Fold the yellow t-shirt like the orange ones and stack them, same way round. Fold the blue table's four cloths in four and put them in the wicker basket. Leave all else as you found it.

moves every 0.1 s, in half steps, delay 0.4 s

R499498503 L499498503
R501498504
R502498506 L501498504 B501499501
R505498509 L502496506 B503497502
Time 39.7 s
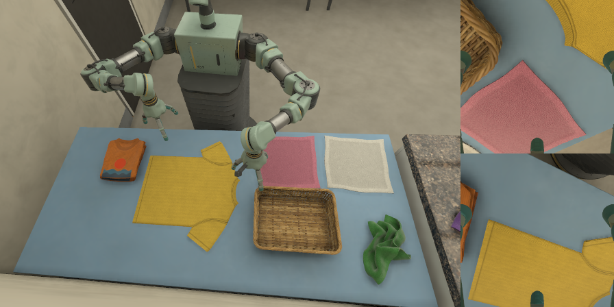C560 R406715415500600500598500479142t500418647i571541647m429541647e346672448 L504726358500600500402500521142t500582647i571459647m429459647e554672408

R507498512500502500500 L505496507500502500500 B504495504
R507498514 L503496507 B505493505
R509498518500504500500 L504498509500504500500 B506492506
R513498523 L506496511 B507491507
R515498524500504500500 L507496512500504500500 B508490508
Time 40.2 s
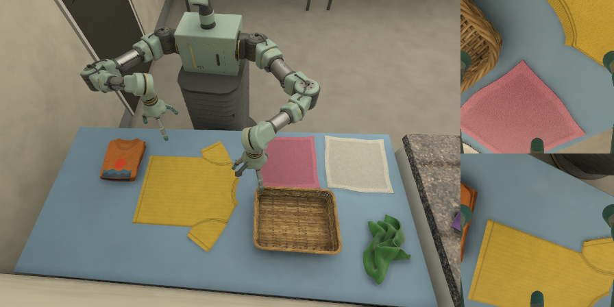C560 R406715415500600500598500479142t500418647i571541647m429541647e346672447 L504726358500600500402500521142t500582647i571459647m429459647e554672408

R519498527500504500500 L509498512500504500500 B509489509
R518498530500504500500 L509498514500504500500 B510488509
R518498530500506500500 L509498514500506500500 B510487510
R520498531 L510498515 B511486510
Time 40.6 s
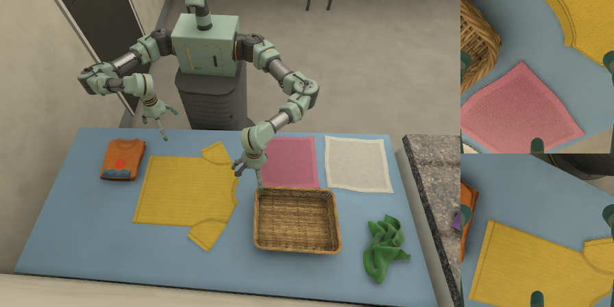C560 R406715414500600500598500479142t500418647i571541647m429541647e344672443 L504726358500600500402500521142t500582647i571459647m429459647e553672408

R521496533499506498500 L510496515500506500500 B511486511
R522498535 L510496515 B511486510
R521498533500506500500 L511496513500506500500 B511487511
R521498533 L512496515 B511487510
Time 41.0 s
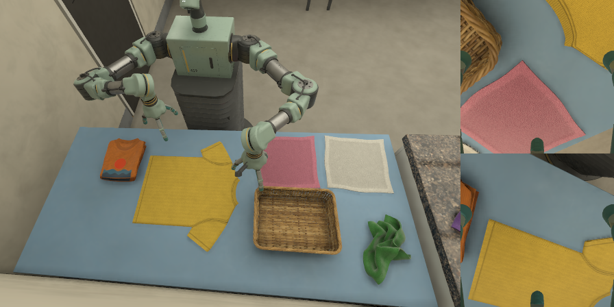C560 R406715414500600500598500479142t500418647i571541647m429541647e342673436 L504726358500600500402500521142t500582647i571459647m429459647e552672409

R522498530500506500500 L512498515500506500500 B511487510
R522498530 L511498513 B510487509
R518498530500506500500 L509496514499506498500 B509489509
R517498528 L509496512 B508490508
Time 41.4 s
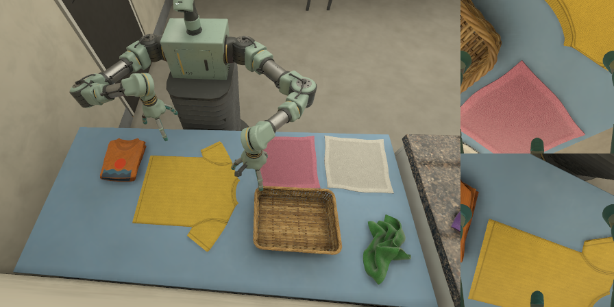C560 R406715414500600500598500479142t500418647i571541647m429541647e339674428 L504726358500600500402500521142t500582647i571459647m429459647e551672410

R516498526500504500500 L509496512500504500500 B507491507
R515498522 L508498510 B507492507
R511498517 L505498509500502500500 B506493506
R507498514500502500500 L503498507 B504495504
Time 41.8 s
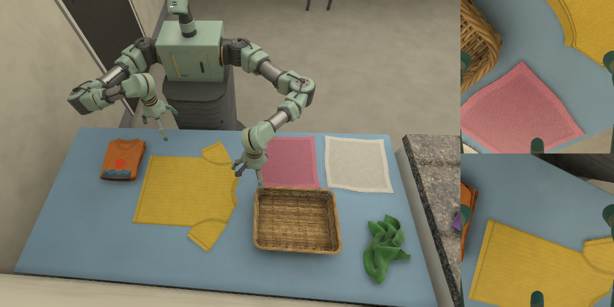C560 R406715414500600500598500479142t500418647i571541647m429541647e339675420 L504726358500600500402500521142t500582647i571459647m429459647e550672411

R506498511 L502498506500502500500 B502496502
B501498501
hold
hold
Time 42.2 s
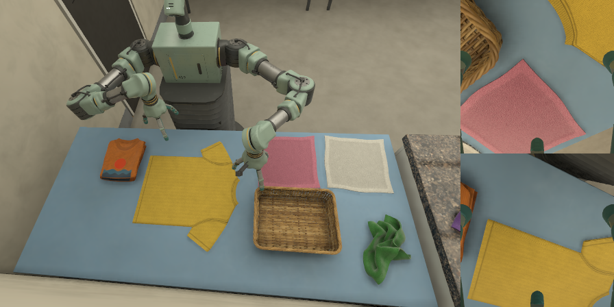C560 R406715415500600500598500479142t500418647i571541647m429541647e340676414 L505726358500600500402500521142t500582647i571459647m429459647e550672412

hold
hold
hold
hold
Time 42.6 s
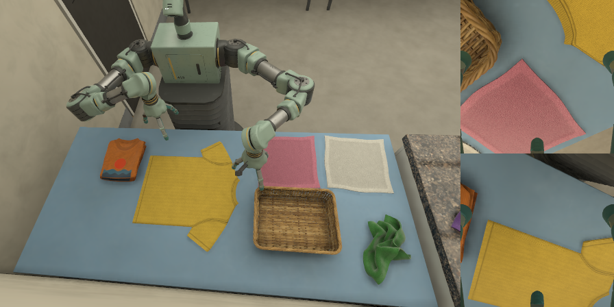C560 R406715415500600500598500479142t500418647i571541647m429541647e340676412 L505726358500600500402500521142t500582647i571459647m429459647e550672412

R496500500500496500500t500508500i493496500m507496500 L493496509500498500500t500492500i493504500m507504500
R495504498500490500500t500512500i490494500m510494500 L489496515t500488500i489506500m511506500
R492508495500484500500t500511500i490494500m510494500 L482494522500496500500t500489500i490506500m510506500
R489510493500482500500t500509499i491495499m509495499 L478494527500494500500t500491500i491505500m509505500
R488512490500478500500t500506500i491495500m509495500 L475494531500494500500t500494500i490506500m510506500
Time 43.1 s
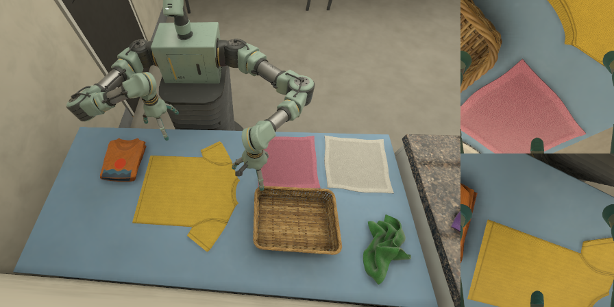C560 R407715415500600500598500479142t500418647i571541647m429541647e340676412 L505726358500600500402500521142t500582647i571459647m429459647e550672412

R488514490500476500500t500505500i491495500m509495500 L472496534500492500500t500495500i490506500m510506500
R485514489500474500500t500505500i490494500m510494500 L468496535500492500500t500495500i491505500m509505500
R484516487499472498500t500507500i490494500m510494500 L467496538500492500500t500493500i490506500m510506500
R482516485499470498500t500508500i490494500m510494500 L464496541500492500500t500492500i490506500m510506500
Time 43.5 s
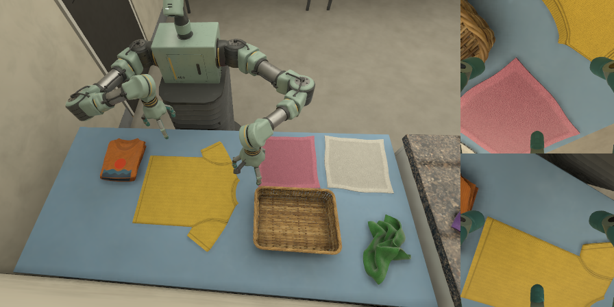C560 R405717414500600500599500487117t500433647i558533647m442533647e339676413 L502726361500600501402500519119t500568647i558466647m442466647e550672413

R484518485500468500500t500508500i490494500m510494500 L463496544500490500500t500492500i490506500m510506500
R484518485500466500500t500508500i490494500m510494500 L462496546500490500500t500492500i490506500m510506500
R483520483498466501500t500508500i490494500m510494500 L462496546500490500500t500492500i490506500m510506500
R480520482498464501500t500509500i489494500m511494500 L462496546500490500500t500491500i489506500m511506500
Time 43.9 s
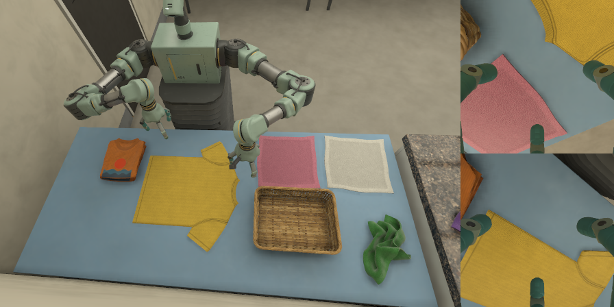C560 R403719412500600500600500501095t500440647i546527647m454527647e336676414 L498725366500600500401500515096t500560647i546473647m454473647e550673413

R480522482500462500500t500511500i495497500m505497500 L460496547500488500500t500490500i495503500m505503500
R480522482500462500500t500512500i495497500m505497500 L458498548500488500500t500488500i495503500m505503500
R480522482500462500500t500512500 L459500550500488500500t500488500
R480522482500462500500t500503499i492496498m508496498 L459502550500490500500t500496499i493504498m507504498
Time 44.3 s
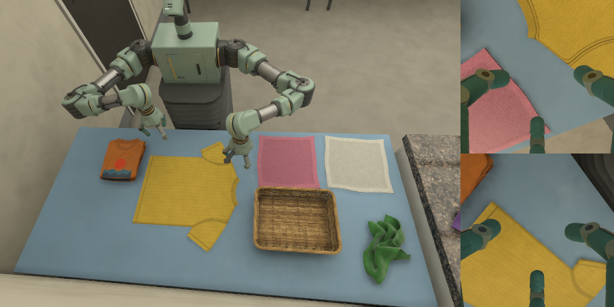C560 R401723409500600500598500520071t500450647i535520647m465520647e333677416 L492725373500600500400500509071t500550647i535480647m465480647e550673413

R480522480500460500500t500513496i481489493m519489493 L459504550500490500500t500487496i482510493m518510493
R480522482500460500500t500504499i497498499m503498499 L459508550500488500500t500497500i501500500m499500500
R480522482500460500500t500502501i506503502m494503502 L461512549500488500500
R480522482500462500500 L461516549500488500500
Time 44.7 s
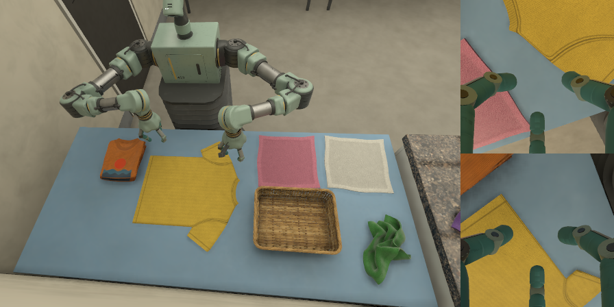C560 R398726406500600500593500537054t500462647i529517647m471517647e330677418 L486725380500600500400500504054t500538647i529483647m471483647e549674411

R480522482499462498500 L461520549500490500500
R480520482499464498500 L463522548500490500500
R480520482498464501500i501501500m499501500 L464524546500490500500
R483520483498464501500 L465524543501490502500
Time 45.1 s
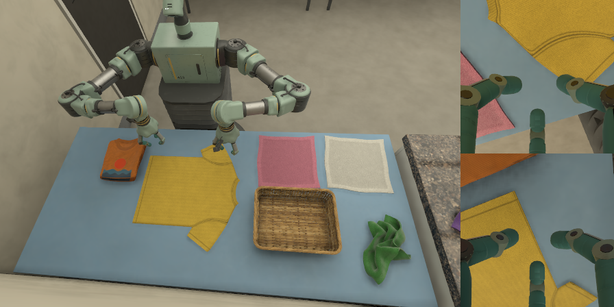C560 R395731402500600500581500559042t500468646i524514646m476514646e328678420 L479727388500600500400500497045t500533647i526486646m474485646e546676409

R483520483498466501500 L467524542501490502500
R485518484500468500500 L468526540500490500500
R484516485500470500500 L470526539500490500500
R486516486500470500500 L473526536500490500500
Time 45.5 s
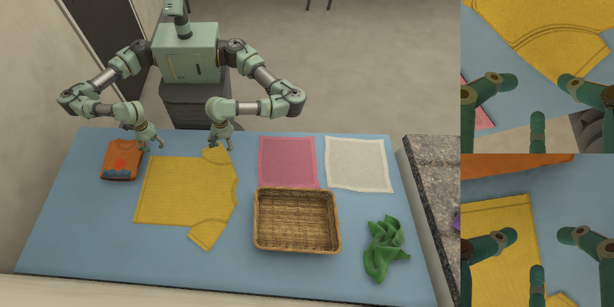C560 R391734399500600500567500574050t500467647i529516647m471516647e325678422 L473731395500600499400500491050t500533647i528484647m472484647e542680406

R487514488500472500500 L474524533500492500500
R488514490500474500500 L477522530500492500500
R488512492500478500500 L479520529500494500500
R490510491500480500500 L482518526500494500500
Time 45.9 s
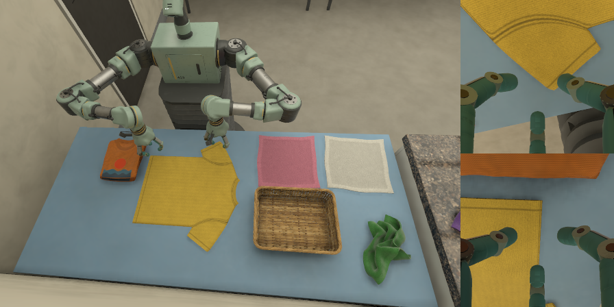C560 R389738396500600500553500585050t500467647i529517647m471517647e324679423 L468735402500600500401500485050t500533647i529484647m472484647e538684404

R491508493500484500500 L484516521
L490510514
L495504508500498500500
hold
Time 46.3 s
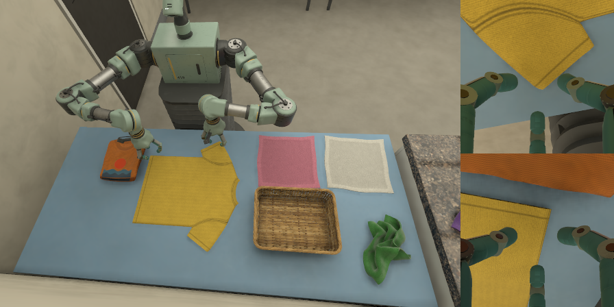C560 R387740394500600500542500591050t500467647i529517647m471517647e323679423 L465739406500600500402500482050t500533647i529484647m472484647e534688402

hold
hold
hold
hold
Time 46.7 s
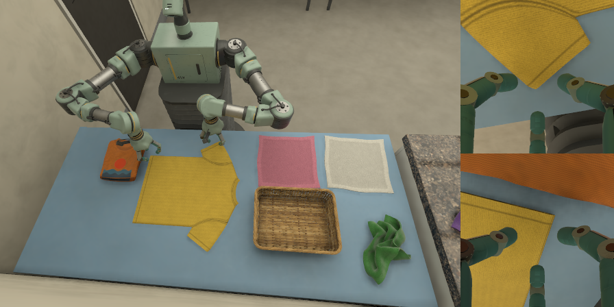C560 R386741393500600501535499594050t500467647i529517647m471517647e323679424 L463741408500600500402500480050t500533647i529484647m471484647e532690401

hold
R501496504 L501496504
hold
hold
R501496502
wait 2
R503504501 L502504499
R502512499 L502512499
R502522499 L503522497e504524505
R501528497 L503530497
R499532498 L502534495
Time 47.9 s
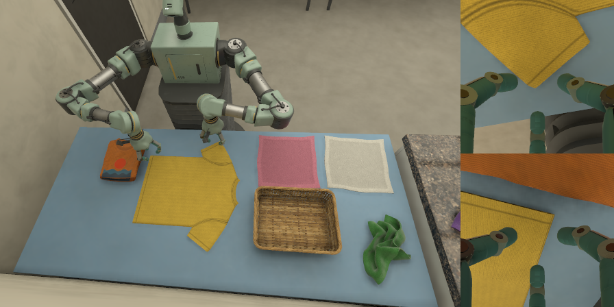C560 R386741393500600500535500594050t500467647i529517647m471517647e323679424 L463741408500600500402500479050t500533647i529484647m472484647e532690401

R501534497 L502536495
R499536498 L502536495
R501534497 L502536495
R499530498 L503530497
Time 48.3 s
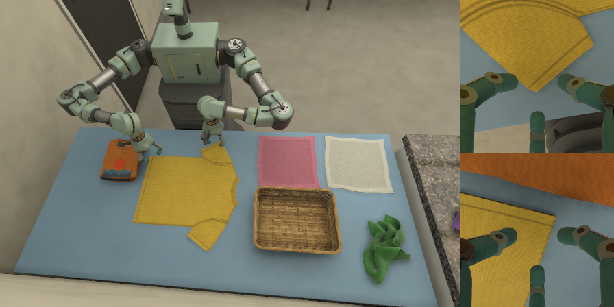C560 R386744393500600500535500594050t500467647i529517647m471517647e323681423 L463744408500600500402500480050t500533647i529484647m471484647e532692401

R502524499 L502524495
R502514499
L502508499
hold
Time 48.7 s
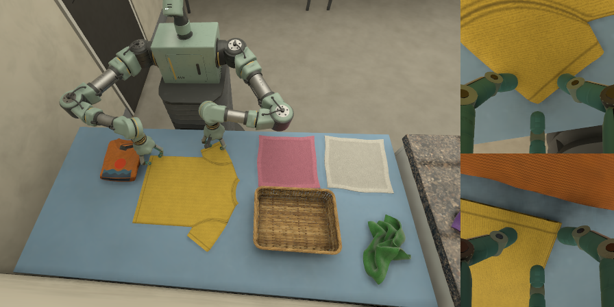C560 R386750392500600501535500594050t500467647i529517647m471517647e324684423 L464750407500600500402500479050t500533647i529484647m471484647e533696402

hold
R499498503
hold
R499500503
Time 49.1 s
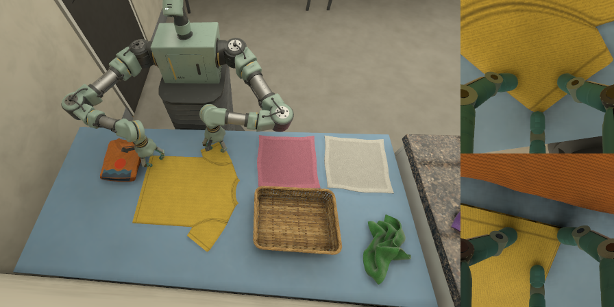C560 R386753392500600501535499594050t500467647i529517647m471517647e324687423 L464753406500600500402500479050t500533647i529484647m471484647e533698403

R501502502 L501500502
R501504502 L501502502
R501504502 L501506502
R501506502 L501506502
R501506502 L501506502i500499500
L501508502m500499500
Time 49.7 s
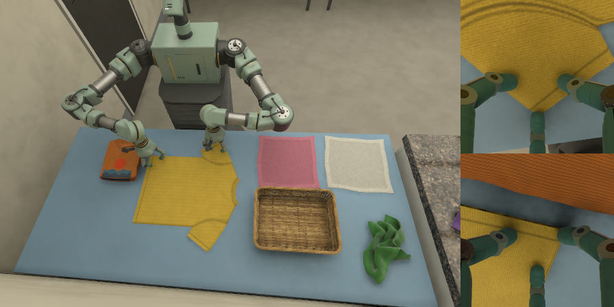C560 R386753392500600500535500594050t500467647i529517647m471517647e324687423 L464754406500600500402500479050t500533647i529484647m471484647e534698403

R501504502 L501506502
R501504502500498500500 L501504502
hold
hold
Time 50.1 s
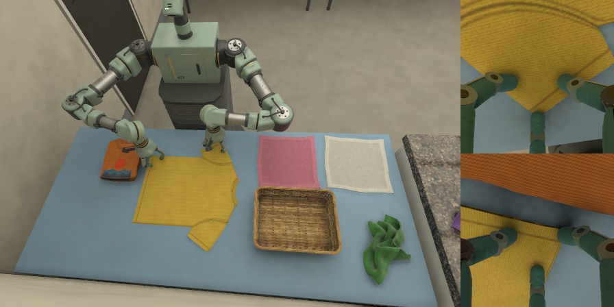C560 R386754392500600500535500594050t500467647i529516647m472517647e324687423 L464754406500600499402500479049t500533647i528484646m472484647e534699403

hold
hold
hold
R501502502t500505500i496497500m504498500 Lt500495500i496502500m504502500
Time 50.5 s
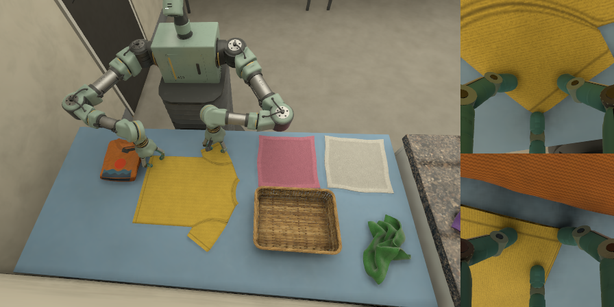C560 R386754392500600500535500594050t500467647i529517647m472516646e324687423 L464754406500600499402500479050t500533647i528484646m472484646e534699403

hold
Rt500505500i496497500 L501502502t500495500
R499504503t500505500i496498500m504498500 Lt500495500i496502500m504502500
Rt500505500i496498500m504498500 Lt500495500
Rt500505500i496498500m504498500 L501504504t500495500i497502500m504502500
Rt500504500i496498500m504498500 Lt500495500i497502500m504502500
Rt500504500i496498500m504498500 Lt500495500i497502500
